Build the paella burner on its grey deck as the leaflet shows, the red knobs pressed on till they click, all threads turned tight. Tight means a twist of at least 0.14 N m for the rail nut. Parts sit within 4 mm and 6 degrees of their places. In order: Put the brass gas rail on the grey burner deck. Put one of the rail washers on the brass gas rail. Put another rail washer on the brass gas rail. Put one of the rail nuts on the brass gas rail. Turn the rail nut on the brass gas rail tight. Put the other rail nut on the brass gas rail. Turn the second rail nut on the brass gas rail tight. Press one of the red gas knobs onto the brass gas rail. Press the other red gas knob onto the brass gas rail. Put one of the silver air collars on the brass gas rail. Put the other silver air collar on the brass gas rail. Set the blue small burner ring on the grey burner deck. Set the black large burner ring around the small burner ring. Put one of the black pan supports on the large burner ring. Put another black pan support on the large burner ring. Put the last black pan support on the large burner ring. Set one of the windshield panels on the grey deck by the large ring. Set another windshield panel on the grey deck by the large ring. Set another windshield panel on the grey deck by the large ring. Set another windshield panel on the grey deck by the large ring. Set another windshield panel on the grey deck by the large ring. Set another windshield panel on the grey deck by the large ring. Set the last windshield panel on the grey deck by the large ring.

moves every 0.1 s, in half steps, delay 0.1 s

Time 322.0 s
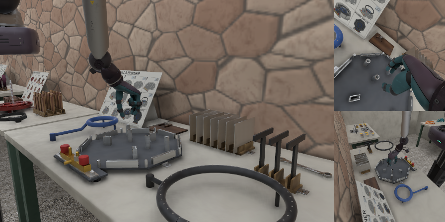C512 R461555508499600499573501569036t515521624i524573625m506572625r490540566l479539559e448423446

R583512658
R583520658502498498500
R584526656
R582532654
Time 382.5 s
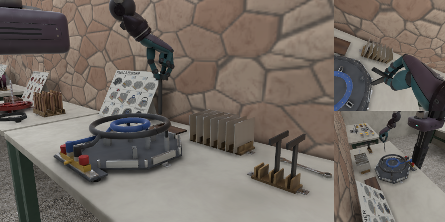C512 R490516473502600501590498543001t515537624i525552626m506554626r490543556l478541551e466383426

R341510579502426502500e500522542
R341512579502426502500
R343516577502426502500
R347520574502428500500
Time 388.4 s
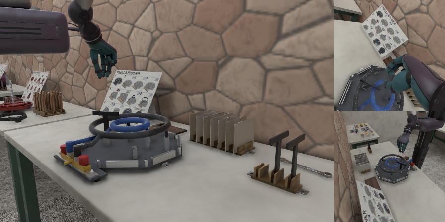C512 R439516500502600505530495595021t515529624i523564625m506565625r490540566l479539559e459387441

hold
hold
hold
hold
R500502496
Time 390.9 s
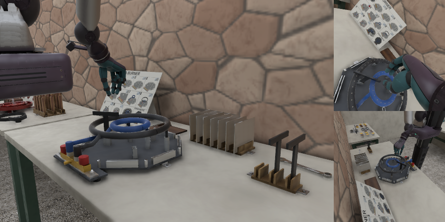C512 R450532494502600504545495589021t515529624i523564625m506565625r490540566l479539559e458402434

R650504414498566502500
R652504412498568500500
R652506410498568500500
R652506412500568500500
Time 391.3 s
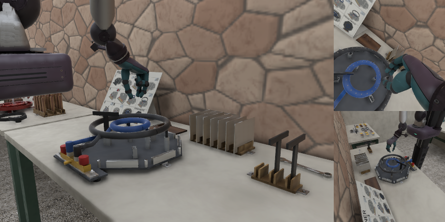C512 R473533481502600502574497568021t515529624i523564625m506565625r490540566l479539559e462401427

R652506412500568500500
R652504412500568500500e526508477
R652504412498568500500e528512481
R652504412498568500500
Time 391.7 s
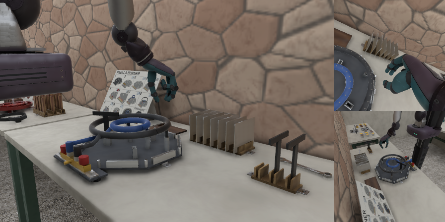C512 R497535468502600501593497536021t515529624i523564625m506565625r490540566l479539559e466401423

R652506412498568500500
R654506412500568500500
R654504412500568500500
R652504412500568500500
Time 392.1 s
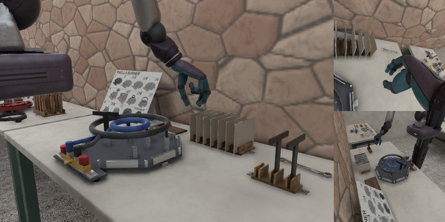C512 R522536454502600500600498500021t515529624i523564625m506565625r490540566l479539559e471404421

R652504412500568500500e559546484
R652504414500568502500
R652506412500568502500
R650506414502566502500
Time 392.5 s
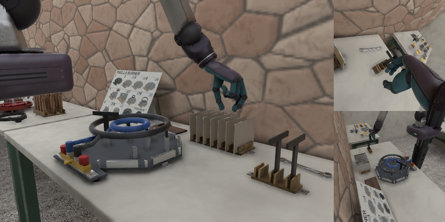C512 R546537441501600499593499463021t515529624i523564625m506565625r490540566l479539559e479410419

R642506417502564500500
R621510427502556500500
R597518442500546500500
R561530464500530500500
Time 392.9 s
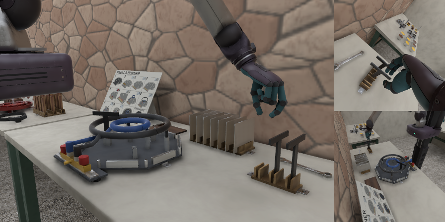C512 R568539428500600500576500435021t515529624i523564625m506565625r490540566l479539559e491422413

R532538481
R513532491
hold
hold
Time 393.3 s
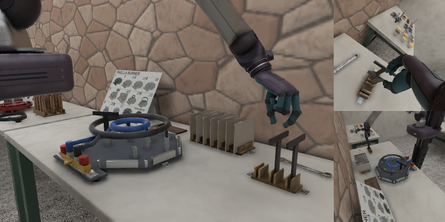C512 R574544425500600500569500428021t515529624i523564625m506565625r490540566l479539559e496431412

hold
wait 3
R496496500
R494496503
hold
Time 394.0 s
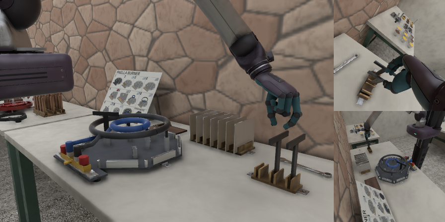C512 R574545425500600500569500428021t515529624i523564625m506565625r490540566l479539559e496432413

hold
hold
hold
R498510500
R498524500
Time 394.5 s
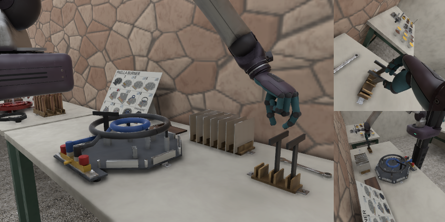C512 R574545425500600500569500428021t515529624i523564625m506565625r490540566l479539559e496431413

R498540500
R498546500
R498544500
R498536498
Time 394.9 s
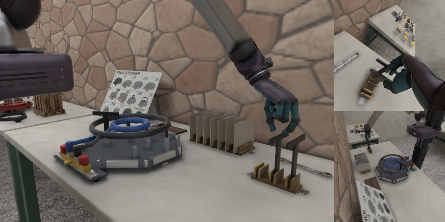C512 R574550425500600500569500428021t515529624i523564625m506565625r490540566l479539559e498435414

R498522498
hold
hold
hold
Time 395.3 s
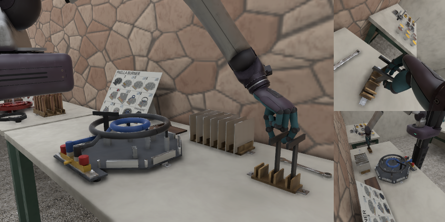C512 R574555425500600500569500428021t515529624i523564625m506565625r490540566l479539559e499439415

hold
Rt500504500i500496500m500495500
hold
Rt500504500i500496500m500494500
Rt500504500i500496500m500495500
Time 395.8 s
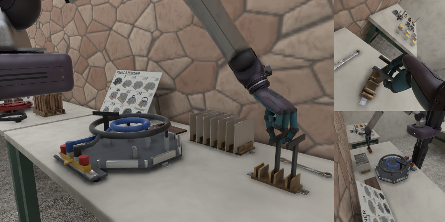C512 R574555425500600500569500428015t515532624i523561625m506561626r490540566l479539559e499439415

Rt500504500i500496500m500495500
Rt500504500i500496500m500494500
Rt500504500i500495500m500494499
Rt500499500i500495500m500499499
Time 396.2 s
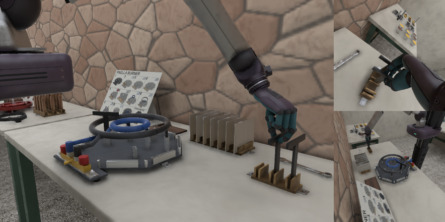C512 R574555425500600500569500428005t515536624i524557625m506555626r490540566l479539559e499439415

Ri500495500
Rt500508497i499498499m500496498r500500499
Rt501517495i499496498m500492497r500500497l500501498
Rt502522492i498494496m499490496l501500497
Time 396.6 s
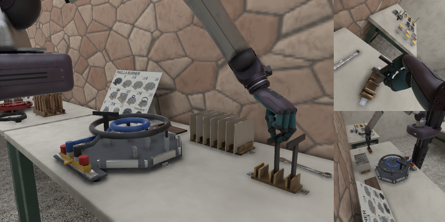C512 R574555425500600500569500428004t515535624i524553626m506553625r490540566l479539559e499439415

R498488500i498492496r500500497l501500497
R498470500t502519493m499490495r500500497l501500498
R498450500r500500497l500500498
R498432498r500500497l500500498e483458494
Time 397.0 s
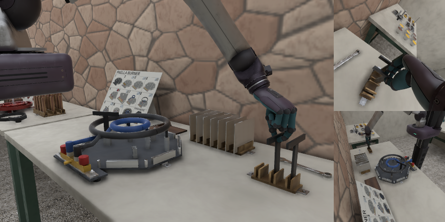C512 R574555425500600500569500428001t515538624i523554625m506553625r490540562l479539556e499438415

R488426505
R476430519m499490495r500501497l500501498
R452434541
R426438566
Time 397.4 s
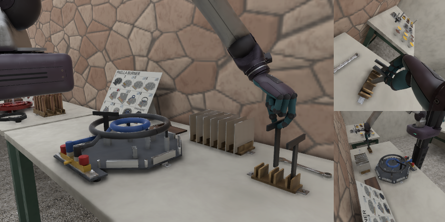C512 R573545426500600500569500428001t516538624i523554625m506553625r490540559l479539553e496431414

R404436586r500501499l500501499
R390434600
R384432602498502500500
R380434605r499501499l500501499e437446549
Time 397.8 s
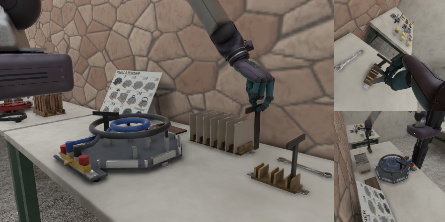C512 R561535438500600500569500428001t516538624i523554625m506553625r490542557l478541552e488421418

R378436607
R377442609498500500500
R375448611
R375458611
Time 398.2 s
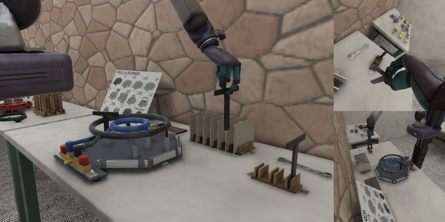C512 R542526455501600499568499427001t516538624i523554625m506553625r490542556l478542551e478412425

R373466612
R373474612500500500500
R373482614500500498500t501518493m499489494
R373490614
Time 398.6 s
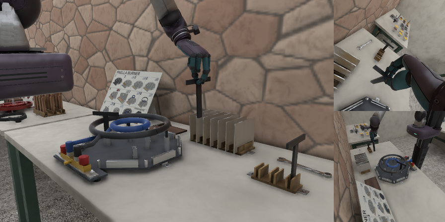C512 R522520473501600499569498427001t516538624i523554625m506553625r490542556l478542551e471410433

R371498614498500500500
R371502614498500500500e456534579
R373510612e454540583
R378514607
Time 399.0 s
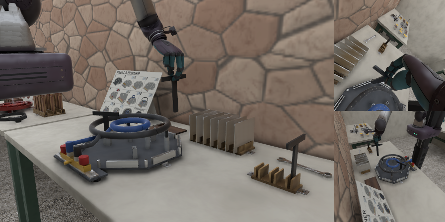C512 R502520491502600498568497427001t516538624i523554625m507553625r490542556l478542551e465413444

R395532591
R419558569500500500500
R446572544
R472572521
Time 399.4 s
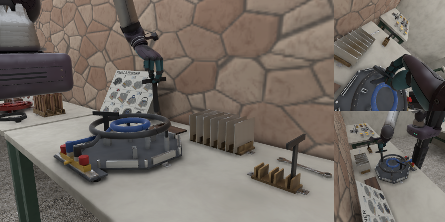C512 R485525507502600497568497427001t516538624i523554625m507553625r490542556l478542551e458421456

R489554507
R496530498
hold
hold
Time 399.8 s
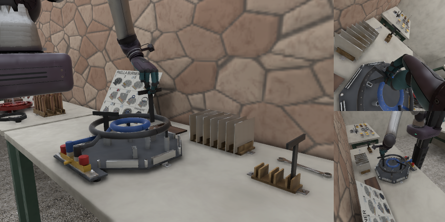C512 R482535510502600497568496427001t516538624i523554625m507553625r490542556l478542551e458428461

hold
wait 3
R504496496
hold
hold
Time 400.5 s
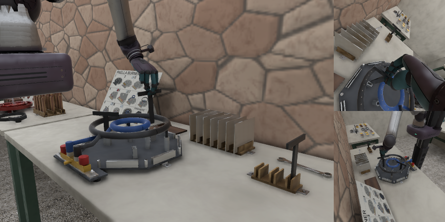C512 R482535510502600497569497427001t516538624i523554625m507553625r490542556l478542551e458428461

Ri499492497m498488493
hold
hold
Rm502490495
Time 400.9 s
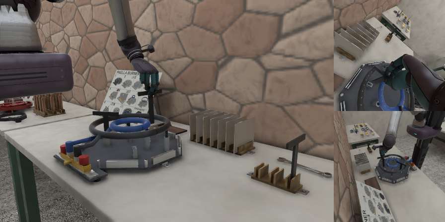C512 R482535510502600497569497427000t516537624i524554625m503552625r490542556l478542551e458428461

R500496496
R500500496500498500500
R500504496500496500500
R500512496502494500500
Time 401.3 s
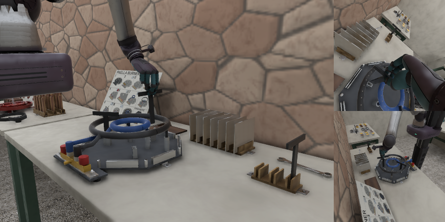C512 R482536510502600497569497427001t516537624i524554625m504552625r490542556l478542551e458428461

R502518496502492502500t499518493m501489494
R502522496502490502500
R502522496502490502500
R502520496502490502500
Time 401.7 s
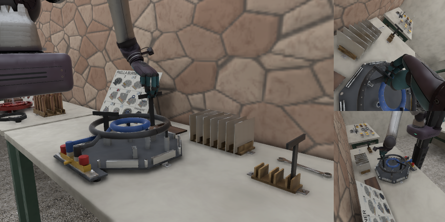C512 R482539510502600498571497430001t516537624i524554625m504552625r490542556l478542551e459429462

R502520496502492502500
R502520496
R502522496
R502522496500498500500
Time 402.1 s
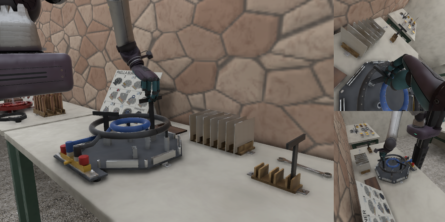C512 R482543510501600499575499434001t516537624i524554625m504552625r490542556l478542551e460430462

R500524496
R500530496
R500534498
R500536498t498518493i497491496
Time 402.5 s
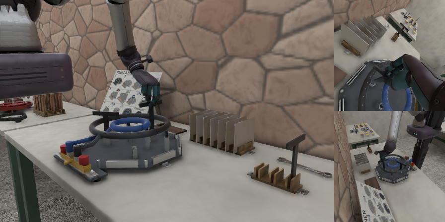C512 R482547509501600499575499434001t516537624i524554625m504552625r490542556l478542551e460433463

R500532498
R500520498
R500510496
hold
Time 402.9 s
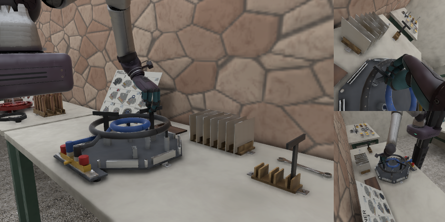C512 R482553510501600499575499434001t515537624i523554625m504552625r490542556l478542551e460437465

hold
Rt498513496i499493498m501491495
R500498498t499505498i500498499m501497498
Rt500499500i500501500m500501500
Rt500497500i500503500m499503500
Rt500496500i500505500m499505500
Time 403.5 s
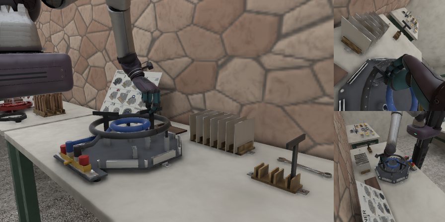C512 R482553509501600499575499434003t515536624i524555625m504552625r490542556l478542551e460438465

Rt500492500i500509500m500512500r500500503l500498504
Rt500495500m502510501r500499504l500499503
Rr500498507l501498505
Rm502502500l501500503
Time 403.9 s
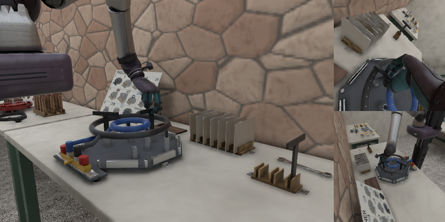C512 R482554510501600499575499434019t515529624i524563625m504563625r490542559l478540554e460438466

Rr500501503l500500503
R500494496m501500500r500500502l500500502
R500478496r500500502
R500460496l501500501
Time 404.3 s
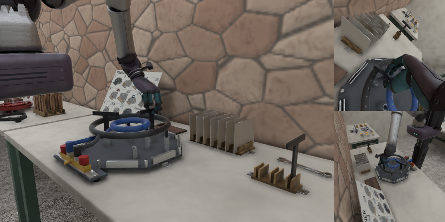C512 R482554510501600499575499434021t515529624i524565625m506565625r490541564l478540558e460438466

R505444493l501500501
R514440484e500456476
R538444462l500499501e510452465
R562452437500502500500e523450453
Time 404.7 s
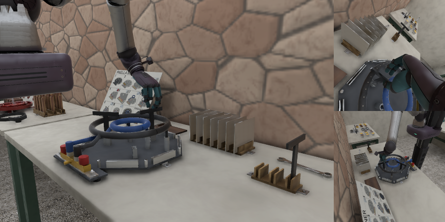C512 R483547509501600499575499434021t515529624i524565625m506565625r490541566l479540559e460433463

R588456415e536446440
R604456399500504500500e541446429
R613454390e542446423
R619454385500504500500e540450419
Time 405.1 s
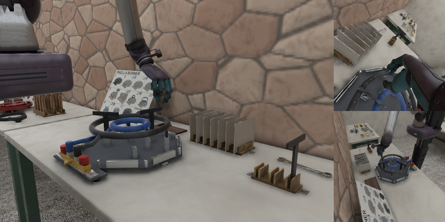C512 R495540498501600499575499434021t515529624i524565625m506565625r490541566l478539560e465424454

R619456385e536454420
R621460383500504500500e534462422
R621466383
R623472383500504500500
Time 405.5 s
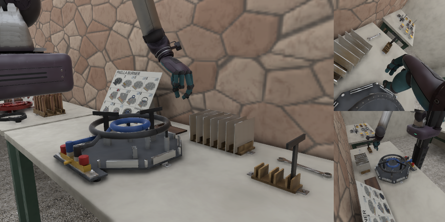C512 R513534481500600499573499432021t515529624i524565625m506565625r490541566l478539560e471417442

R622480381500504500500
R622486381
R622494381502504500500
R622500381
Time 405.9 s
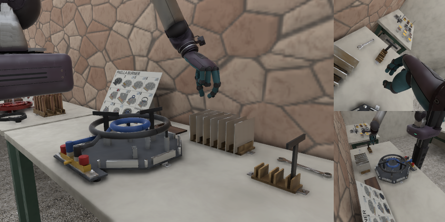C512 R533530463500600499572499431021t515529624i524565625m506565625r490541566l478539560e477414430

R622508381500504500500
R621514383
R621520383500504498500e549540453
R619524383e551546452
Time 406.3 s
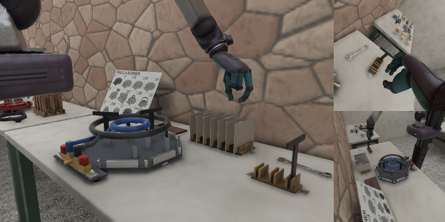C512 R552532444499600499571500429021t515529624i524565625m506565625r490541566l478539560e484417421

R619526385502504498500e551554450
R613526390e553560448
R599528403e548560455
R576532422500502498500
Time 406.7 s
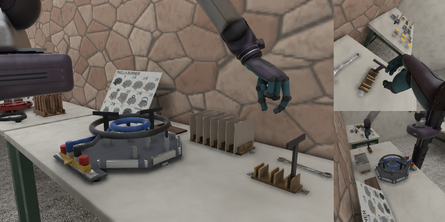C512 R571536427500600500569500428021t515529624i524565625m506565625r490541566l478539560e492425413

R549538451
R525542473
R509532489
hold
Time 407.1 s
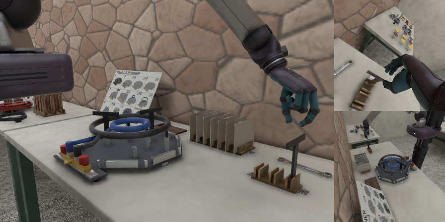C512 R582542417500600500569500427021t515529624i524565625m506565625r490541566l478539560e498433408

R498504498500500500500
hold
hold
hold
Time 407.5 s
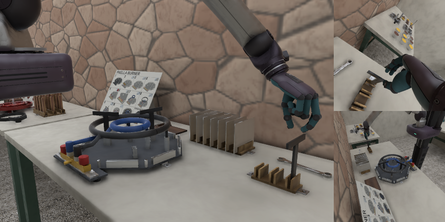C512 R582545416500600500569500427021t515529624i524565625m506565625r490541566l478539560e499435408

hold
hold
R496496502
hold
R494496503
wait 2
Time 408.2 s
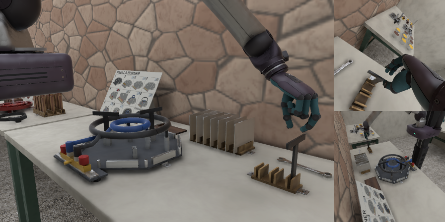C512 R582545417500600500569500427021t515529624i524565625m506565625r490541566l478539560e499435408

hold
R498510500
R498522500
R498540500
R500548500
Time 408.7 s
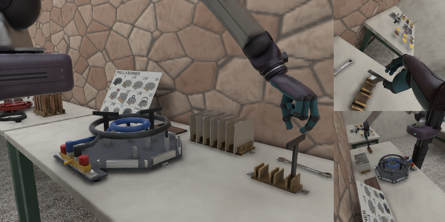C512 R582546417500600500569500427021t515529624i524565625m506565625r490541566l478539560e499436409

R498546500
R498536500
R498522498
hold
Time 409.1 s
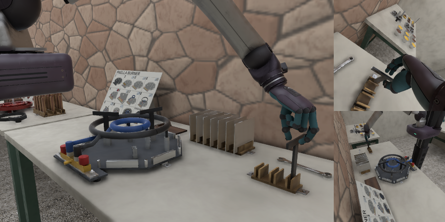C512 R582554417500600500569500427021t515529624i524565625m506565625r490541566l478539560e501441410

R498502498
hold
hold
Rt500505500i500495500m500495500
